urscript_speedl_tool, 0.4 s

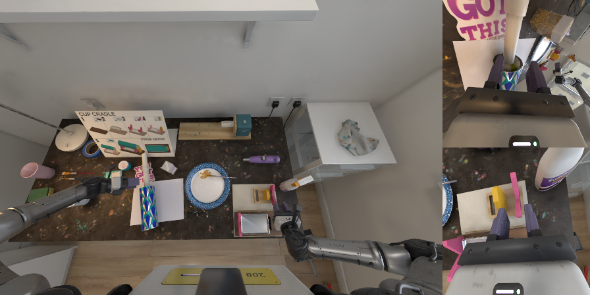R 275 749 -7, -1 68 73, 100 0 1, 30. L -445 775 105, 71 67 19, 65 -74 18, 43. Base. Head 0 69. Camera 864, 0 93 36, 100 0 0

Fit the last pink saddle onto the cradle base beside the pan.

speedl(in_tool([-0.011, 0.001, 0.044, 0.00, 0.00, 0.00]), a=5) # right
rq_move(173) # right
speedl(in_tool([0.000, 0.000, 0.000, 0.00, 0.00, 0.00]), a=5) # left
rq_move(139) # left
set_base([0.000, 0.000, 0.000])
set_head([0.00, 0.00])
